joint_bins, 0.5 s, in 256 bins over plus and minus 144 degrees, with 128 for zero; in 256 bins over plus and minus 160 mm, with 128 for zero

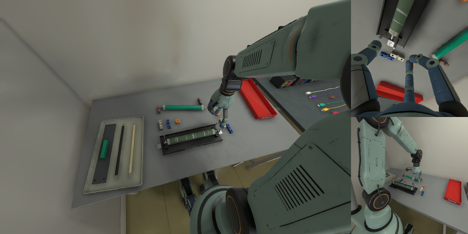R joints 15 -2 122 4 49 -16, 337 -87 114, 1 0 -100, 100 -1 1, 42, tips 0 -72 147, 7 4 146, -7 4 146. Torso joints 153. Base. Head -14 56. Camera 51 193 591, 54 -14 -83, -24 -97 0

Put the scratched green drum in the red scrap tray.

112 124 134 124 125 146 73 128 128 128 128 128 128 128 128 128 128 128 128 128 128 128
